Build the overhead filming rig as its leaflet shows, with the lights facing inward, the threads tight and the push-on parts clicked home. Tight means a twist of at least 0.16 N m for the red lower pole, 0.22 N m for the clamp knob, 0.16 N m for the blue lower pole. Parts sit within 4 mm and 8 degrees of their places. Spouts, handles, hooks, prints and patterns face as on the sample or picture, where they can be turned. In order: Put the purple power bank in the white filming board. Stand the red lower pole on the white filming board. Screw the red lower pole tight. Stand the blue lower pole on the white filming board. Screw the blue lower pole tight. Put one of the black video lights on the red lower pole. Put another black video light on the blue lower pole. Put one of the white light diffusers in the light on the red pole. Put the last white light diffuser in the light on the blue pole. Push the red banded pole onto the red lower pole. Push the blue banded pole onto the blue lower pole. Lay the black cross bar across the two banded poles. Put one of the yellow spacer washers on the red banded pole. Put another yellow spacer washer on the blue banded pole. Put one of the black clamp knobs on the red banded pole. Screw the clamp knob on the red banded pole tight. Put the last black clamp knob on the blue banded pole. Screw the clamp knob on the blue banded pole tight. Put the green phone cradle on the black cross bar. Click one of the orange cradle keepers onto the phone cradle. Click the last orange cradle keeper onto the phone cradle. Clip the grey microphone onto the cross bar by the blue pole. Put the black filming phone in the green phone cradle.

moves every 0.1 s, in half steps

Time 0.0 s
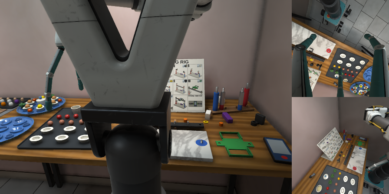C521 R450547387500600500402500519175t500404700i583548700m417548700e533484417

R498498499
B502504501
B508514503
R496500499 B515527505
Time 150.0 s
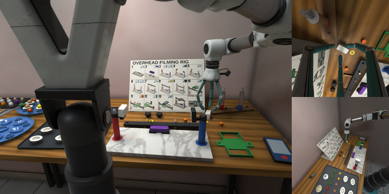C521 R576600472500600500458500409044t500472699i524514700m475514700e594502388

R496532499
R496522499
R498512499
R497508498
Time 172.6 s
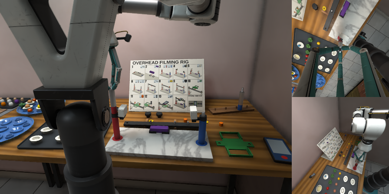C521 R466551424500600500483500401009t500490699i509505700m490506699e552488437

R498528499t500524490i470482484m529483485
R498532499t500527489i466481482m533482483
R498536499t500527488i465480481m534481482
R498538499t500527488
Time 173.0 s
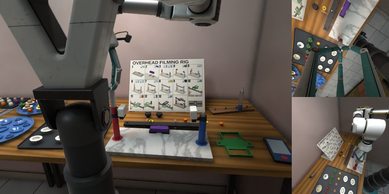C521 R466552423500600501483501401009t500490698i509506699m490506699e552488437

R498540499
hold
hold
R497528500t500524491i468482485m530483486
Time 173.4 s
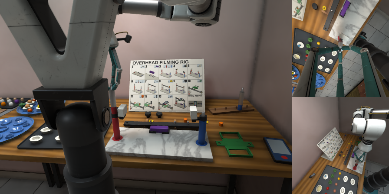C521 R466552423500600501483501401009t500490698i510505698m490506698e552489437

R497518500t500518494i476486490m523487491
R497510500t500514496i481489494m518490494
R498502499t500511497i485491495m514492495
R497498498t500509498i487493497m511494497
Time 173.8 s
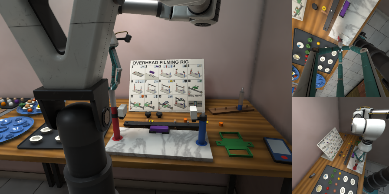C521 R466552424501600500483500401009t500490699i509506699m490506699e552489437

R497494498t500507498i489494497m509495497
R497490498t500506499i491494498m508496498
R497488498t500504499i493496498m506497498
R497488498
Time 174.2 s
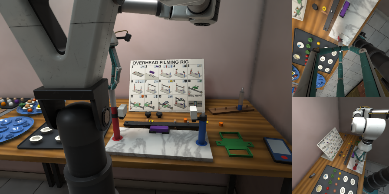C521 R466551424501600500483500401004t500491699i507504700m492505699e552488437

Ri497498498m502498499
hold
Ri497498499
Ri497499499m501498499
hold
Rt500501500i499499500m501499500
R497496498t500499500i500499500m501500500
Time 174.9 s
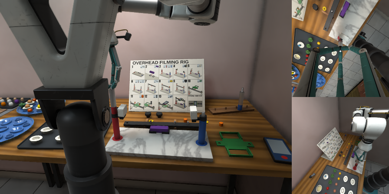C521 R466550424501600500483500401006t500491699i508505700m492505699e552488437

R497488498i501500500m500501500
R497474498t500498500i501501500m499501500
R503454500t500498500i502502500m498501500
R513436500t500497500i502502500m497502500
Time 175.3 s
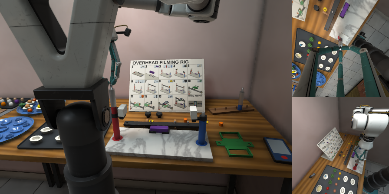C521 R466547424500600500483500401009t500489699i509505700m491506699e552486438

R541436505t500492500i508504499m492504500
R580448512t500487500i512507499m488507500
R614468517t500484500i514508500m486508500
R635482520m491505500
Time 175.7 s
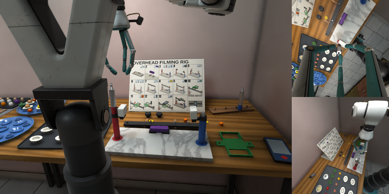C521 R477538426500600500483500401038t500474699i522513699m478513699e564480431

R637490520e641488380
R637494520
R635496520
R635496520
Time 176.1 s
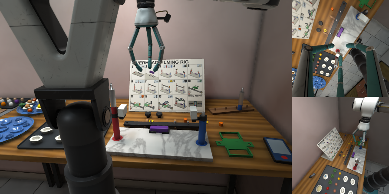C521 R504536430500600500483500401047t500469699i526515699m474515699e586479410

R635498523
R635498526
R634502527
R635508530
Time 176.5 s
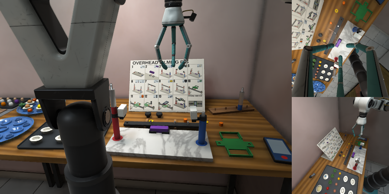C521 R525537433500600500483500401047t500469699i526515699m474515699e599478387

R633512536
R632518540
R628524545
R625530550
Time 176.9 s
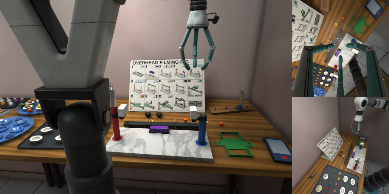C521 R551540441500600500483500401047t500469699i526515699m474515699e603477372

R621534555
R618540560
R614544562
R611548565e498504509
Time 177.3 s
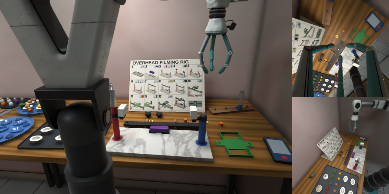C521 R571548451500600499483499401047t500469699i526515699m474515699e604478369

R609550568
R606550571
R605552570
R606554569
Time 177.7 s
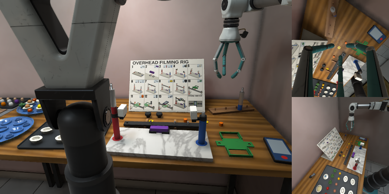C521 R590557464500600499483499401047t500469699i526515699m474515699e603480374

R606554569
R606554569
R603554569
R600554567
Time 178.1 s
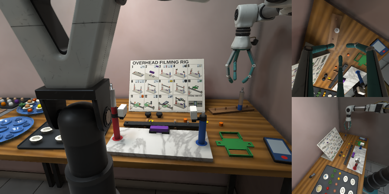C521 R607566474500600499483499401047t500469699i526515699m474515699e599484385

R584550558
R563540542
R537526525
R516512512
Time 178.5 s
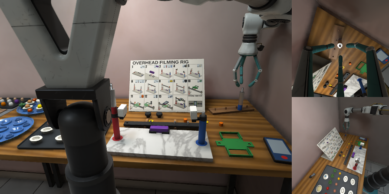C521 R620574483500600500483500401047t500469699i526515699m474515699e593488397

hold
hold
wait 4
R497494498
hold
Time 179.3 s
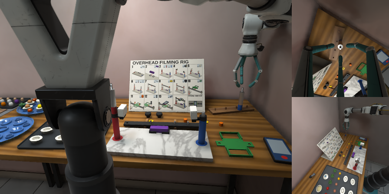C521 R621575483501600500483500401047t500469699i526515699m474515699e593488398

hold
R495510496t500504500i496497500m503498500
R494528495
R491550496499500502500t500504500i496498500m503498500
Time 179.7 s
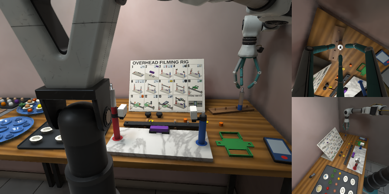C521 R620577483501600500483500401040t500473699i522512699m477514699e592489398

R492558497t500504500i496498500m503498500
R495554496t500504500i496498500m503498500
R495540496t500504500i496498500m503498500
Rt500504500i496498500m503498500
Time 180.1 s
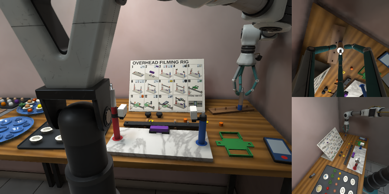C521 R620587483500600499483499401030t500478699i518510699m481511699e590493400

R498506496t500504500i496498500m503498500
R497500498t500504500i496498500m503498500
Rt500504500i496498500m503498500
Rt500504500i496497500m503498500
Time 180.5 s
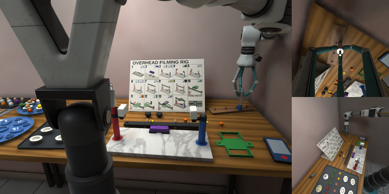C521 R620587483500600500483500401021t500483699i513508700m484509699e590494400

Rt500499500i500499500m503498500
Ri501500500m503498501
Rt500504499i494497498m503498499
Rt500510497i487493495m509495496
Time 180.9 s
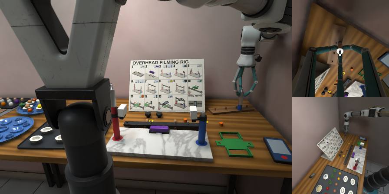C521 R620587483500600500483499401019t500483699i513508700m486508699e590494400

Rt500511497i486492495m511494495
Ri488492495
hold
R495488496
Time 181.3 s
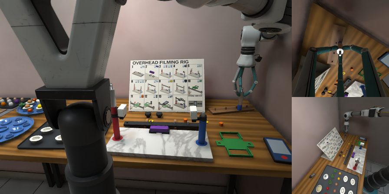C521 R620587483500600500483499401017t500485699i512507699m486508699e590494400

R495472496m511494496
R483458482
R463450460
R437446434
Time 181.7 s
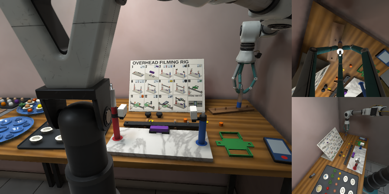C521 R617581479500600500483500401017t500485699i512507699m486508699e593491396

R422446414t500510497i486492495m513493495
R410446406t500512496i484491493m515492494
R407446404t500513496i482490493m516491494
R405446403
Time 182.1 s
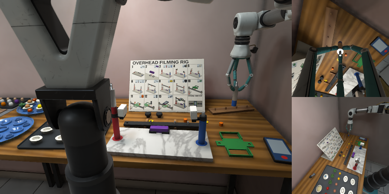C521 R604574466501600500483500401017t500485699i511507699m487508699e601486378

R405446403
R405448403
R405448403
R405448403
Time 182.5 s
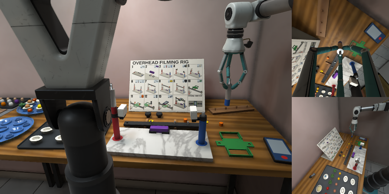C521 R586564448501600500483500401016t500485699i511508699m486508699e605480363

R405446403
R405446403
R408448402
R407448404
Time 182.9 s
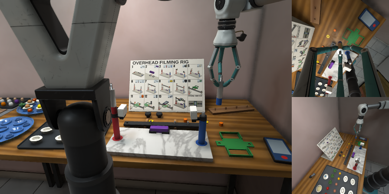C521 R571556432501600500483500401016t500485699i511508699m486508699e605475352

R407448404
R407450404
R409452405
R420458416
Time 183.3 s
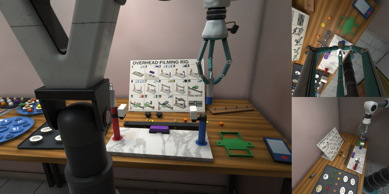C521 R555548416500600500483500401016t500485699i511508699m486508699e605472344

R437470434
R459482457
R477492478
hold
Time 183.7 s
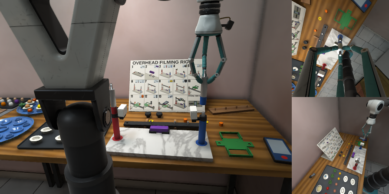C521 R549545409500600500483500401016t500485699i511508699m486508699e605470341

Rm517492494
hold
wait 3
R497498500
hold
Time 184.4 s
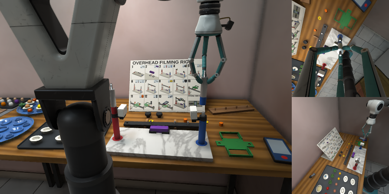C521 R549545409500600500483500401016t500485699i511508699m487508699e605470342

hold
hold
R497498498
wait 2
R498510499500500497500
R502524501
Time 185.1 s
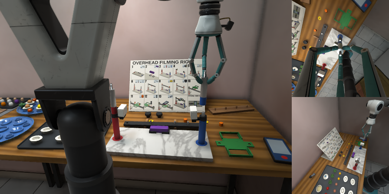C521 R549545409500600500483500401016t500485699i511508699m487508699e605470342

R502536501
R503540502498500499500
R500538500
R498532499
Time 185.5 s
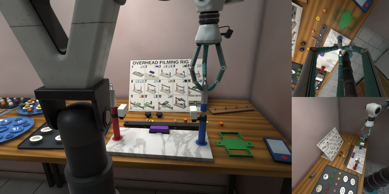C521 R550552410501600499483499401016t500485699i511508699m487508699e605472343

R497526498
R497520498
R498512499
hold
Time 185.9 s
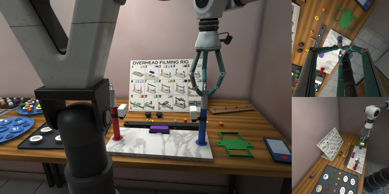C521 R550557410501600499483499401016t500486699i511508699m487508699e605472344

hold
R497500498
hold
Rt499512496i482491493
Rt500506498i491495497m509496497
R496498499t500500501i500499500m500500501
R496492499t500499500i501500500m499500500
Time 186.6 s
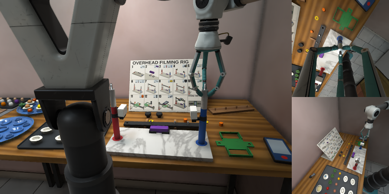C521 R550556410501600499483499401019t500484699i513508700m486509700e605472344

R497480498t500499500i501501500m499501500
R495470496503500500500t500498499i501501499m499501499
R495464496t500497500i502501500m498501500
R495468496504500501500i502501500m498501500
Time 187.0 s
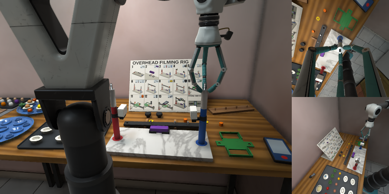C521 R550552410501600500483500401024t500481699i515510699m484510699e605471343

R497480498502500501500i503501500m499500500
Rt500499500i503501500m499500500
hold
Rt500499500
hold
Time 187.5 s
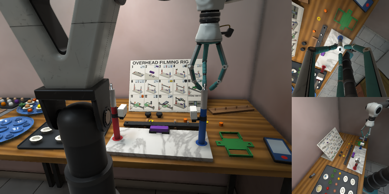C521 R550551409500600500483500401028t500480699i518511699m483510699e605471341

Rt500501500i498498500m501499500
R497500500t500507500i493496500m506496500
R497502500t500511500i491494500m509494500
R497504500499500502500t500502500i496498499m503498499
R496506499t500510496i485492494m514492494
